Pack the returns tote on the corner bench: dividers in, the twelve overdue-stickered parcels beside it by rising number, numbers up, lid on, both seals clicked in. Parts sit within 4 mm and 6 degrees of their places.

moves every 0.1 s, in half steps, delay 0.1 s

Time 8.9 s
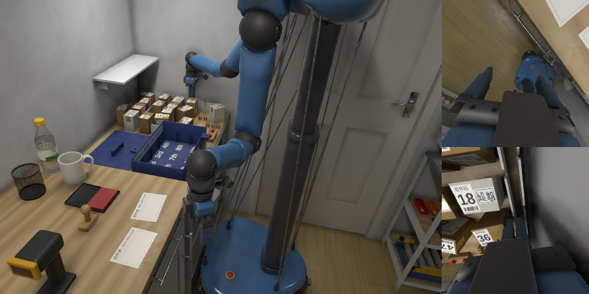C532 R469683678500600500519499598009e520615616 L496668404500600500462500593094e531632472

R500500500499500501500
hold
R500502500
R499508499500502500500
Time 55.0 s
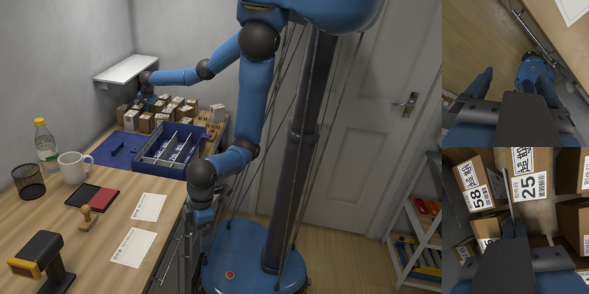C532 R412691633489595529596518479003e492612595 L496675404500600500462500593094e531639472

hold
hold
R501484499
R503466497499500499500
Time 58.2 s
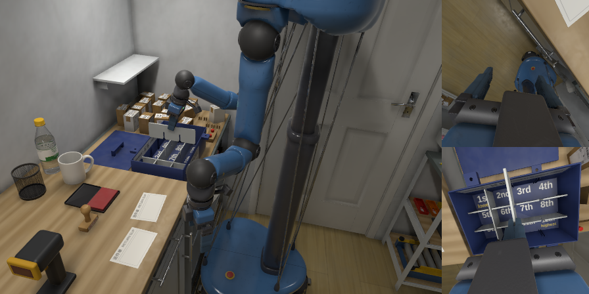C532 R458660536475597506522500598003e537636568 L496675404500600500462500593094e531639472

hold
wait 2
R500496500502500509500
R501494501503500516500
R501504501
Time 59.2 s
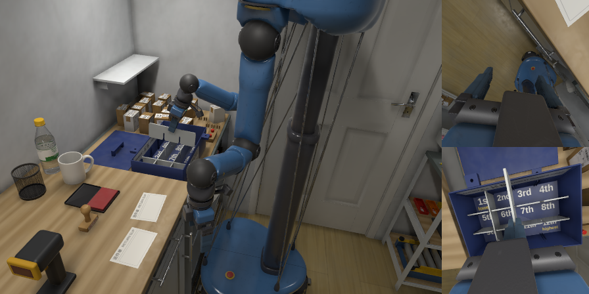C532 R459662536468594507522500598003e541637569 L496675404500600500462500593094e531639472

R500522500499500496500
R497528500499500493500
R494532500498500491500
R494532502
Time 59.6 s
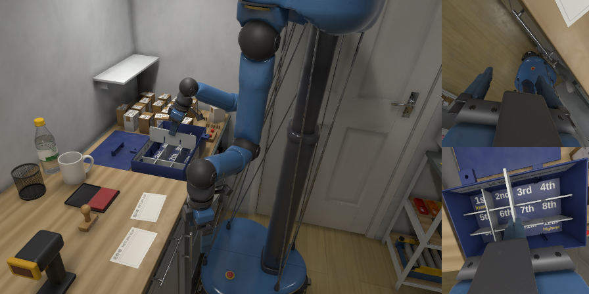C532 R459667536470595507522500598003e541637570 L496675404500600500462500593094e531639472

R497528503500500497500
R500526500
R500524500
R500524500
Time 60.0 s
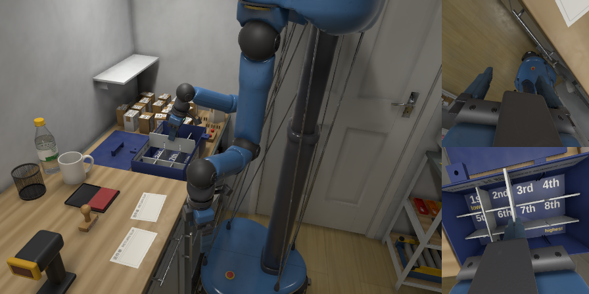C532 R458673536473596506522500598003e541637570 L496675404500600500462500593094e531639472

R500522500
R500514500
hold
hold
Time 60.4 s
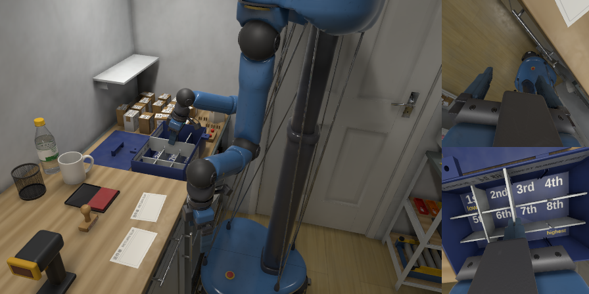C532 R458678536473596506522500598003e542638570 L496675404500600500462500593094e531639472

R500516500
R500534500
R500544500
R500542500
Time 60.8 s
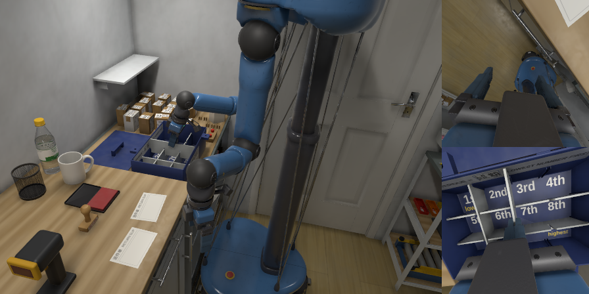C532 R458681536473596506522500598003e543638571 L496675404500600500462500593094e531639472

R500534500
R500524500
R500514500
R500508500500500500510
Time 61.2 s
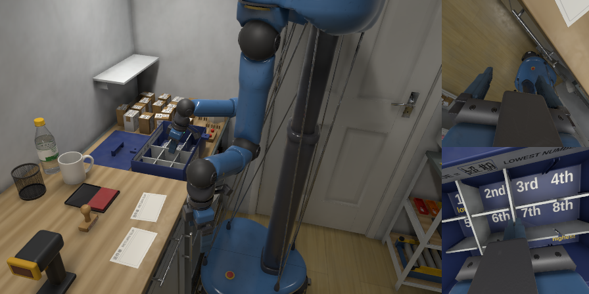C532 R458689536473596506522500598003e543638571 L496675404500600500462500593094e531639472

R500506500500500500509
hold
hold
hold
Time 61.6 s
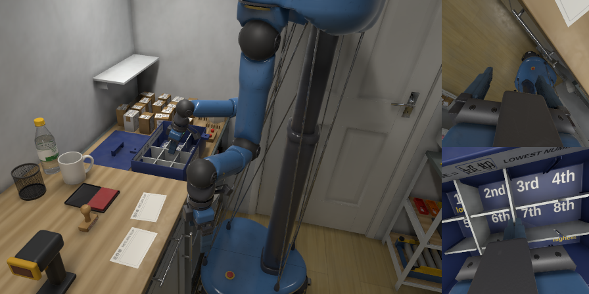C532 R458690536474596506522500598010e543638571 L496675404500600500462500593094e531638472

hold
hold
hold
hold
hold
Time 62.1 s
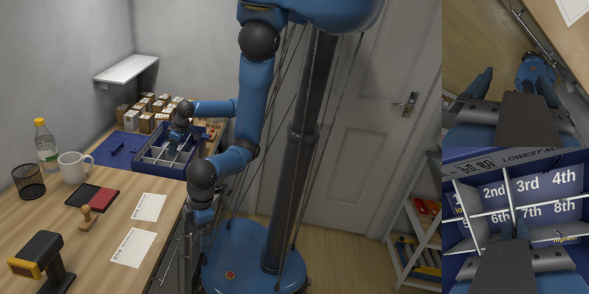C532 R458690536474596506522500598012e543638571 L496675404500600500462500593094e531639472

hold
hold
hold
R501480501
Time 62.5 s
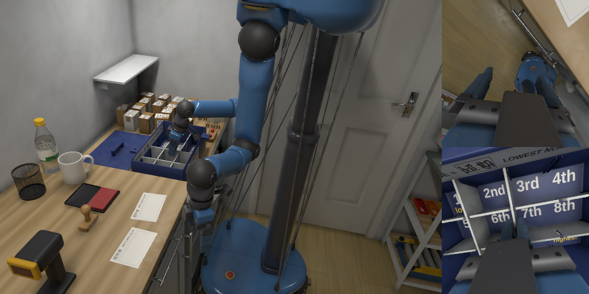C532 R458690536474596506522500598012e543638571 L496675404500600500462500593094e531639472

R500460503500500500540
R497448511499500501540
R490442525500500503540
R480444558503502503540
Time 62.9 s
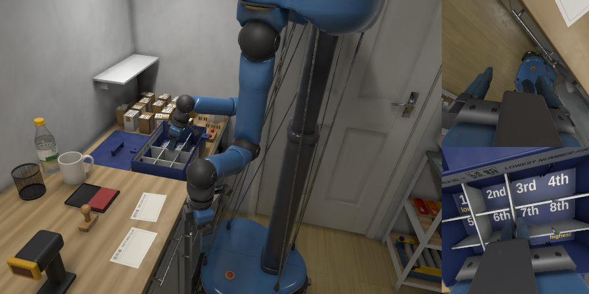C532 R458683537473596506522500598012e543638571 L496675404500600500462500593094e531639472

R466450589502502506540
R461464607504502507531
R459478617504504507500
R459486619502504509500
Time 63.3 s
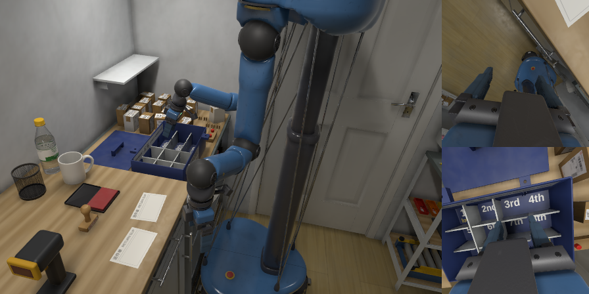C532 R451672554469595507523500597063e543638573 L496675404500600500462500593094e531639472

R458492618504504510500
R457496621504504510500
R457498621502504509500
R457500621502504509500
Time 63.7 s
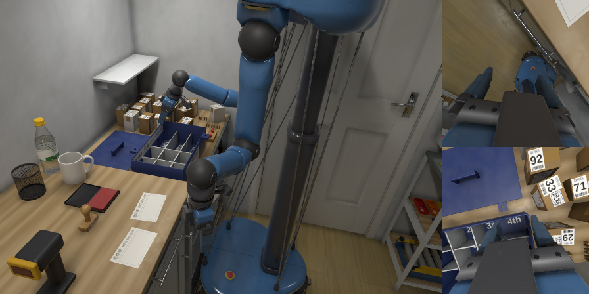C532 R441670584463592510526500597065e539637578 L496675404500600500462500593094e531639472

R456502619505504509500
R456502619505502509500
R457502621505502509500
R457500621504504510500
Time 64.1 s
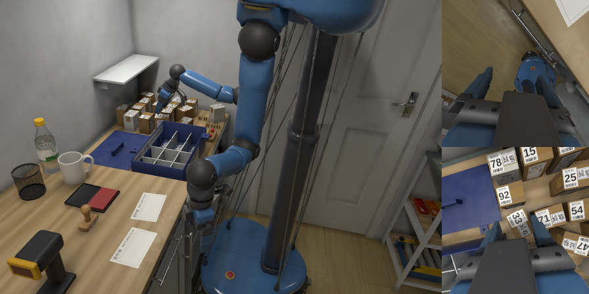C532 R433671606458590512528500596065e533636582 L496675404500600500462500593094e531639472

R459500619502504509500
R460498621502502509500
R460498621504502510500
R460498621504504510500
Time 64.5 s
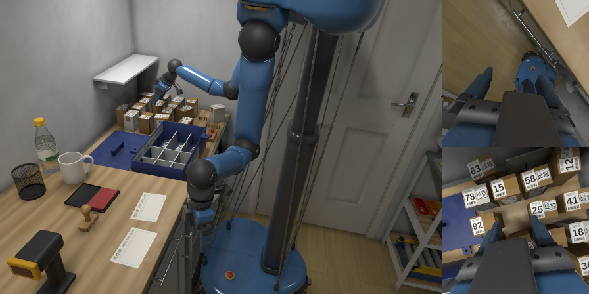C532 R424671633453587515529500596065e523632591 L496675404500600500462500593094e531639472

R462496620502504509500
R463496615502504509500
R465500608502502509500
R469508589504502507500
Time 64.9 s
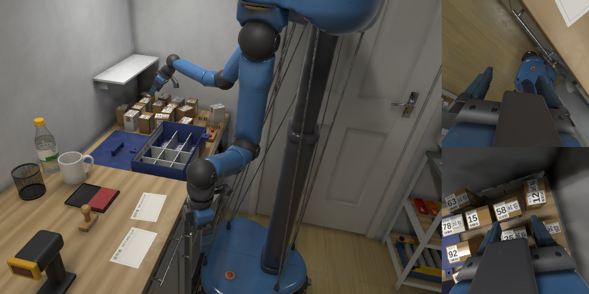C532 R416670659448583517532500595065e513624604 L496675404500600500462500593094e531639472

R472512565
R478514538501502504500
R483512520
R491508508
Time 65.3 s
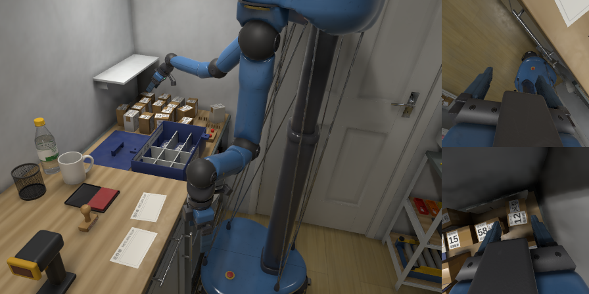C532 R410672674445581519533500594065e505615614 L496675404500600500462500593094e531638472

R497500503
hold
hold
hold
L500504500
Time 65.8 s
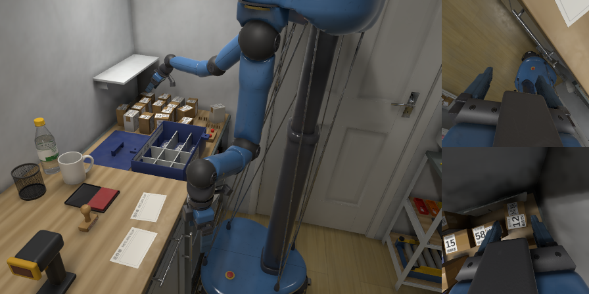C532 R409673675444581519533500594065e504613615 L496675404500600500462500593094e531639472

Re501516499 L500514500e500514500
R500498500e503528497 L500522500e500526500
Re503536497 L501528501e500532500
Re501536499 L500530500e500534500
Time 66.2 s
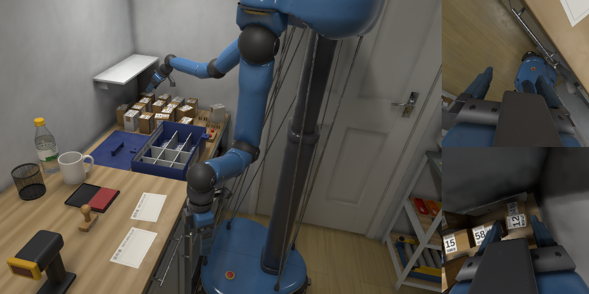C532 R409673675444581519533500594065e505616615 L496678404500600500462500593094e531641472

Re501538499 L500534500e500536500
R500498500e501536499 L500534500e500536500
Re500534500 L500532500e500534500
R500500500e500528500 L500526500e500528500
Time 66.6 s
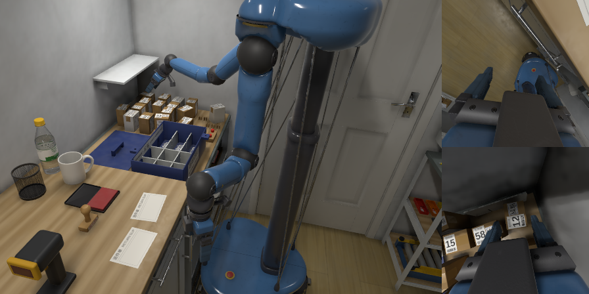C532 R409673675444581519533500594065e505626615 L496687404500600500462500593094e531651472

Re499520501 L500520500e500520500
R500500500 L501512499e500512500
hold
hold
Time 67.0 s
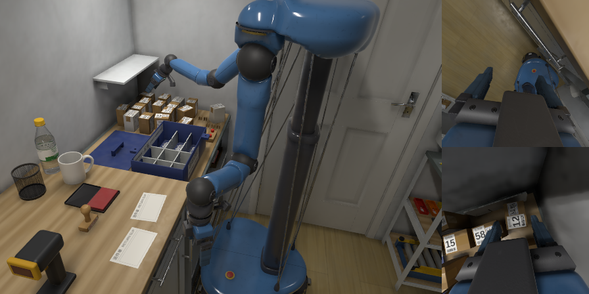C532 R409674675444581519533500594065e505629615 L496690404500600500462500593094e531654472

hold
L500500500
hold
R496506501
R487516503
R481524506501500499500
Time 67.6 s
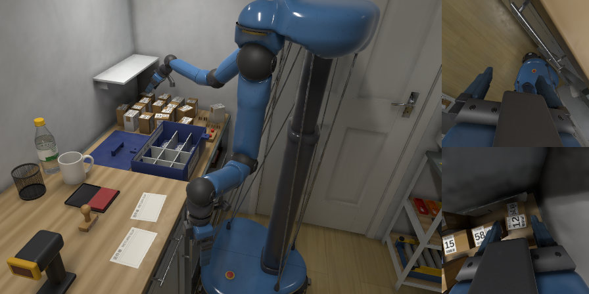C532 R408675675444581519533500594065e505629615 L496690404500600500462500593094e531654472

R480528507
R481526506
R484524503
R487518503
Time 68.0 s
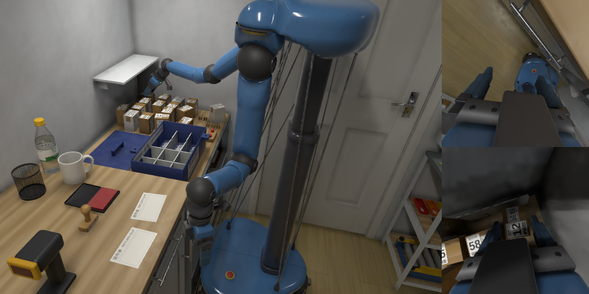C532 R404681677445581520533499594065e500624617 L496690404500600500462500593094e531654472

R493512504
R496508504500500500497
R497506503
R497502500
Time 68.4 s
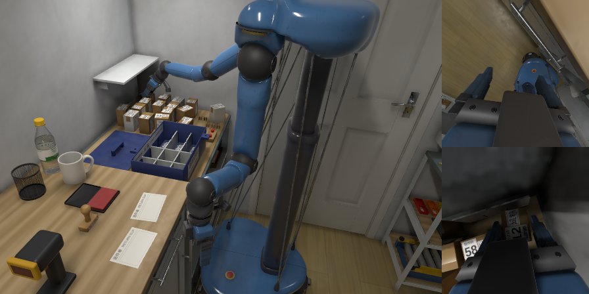C532 R402683678445581520533499594064e498621619 L496690404500600500462500593094e531654472

R499502499500500500497
hold
R501498501500500500497
hold
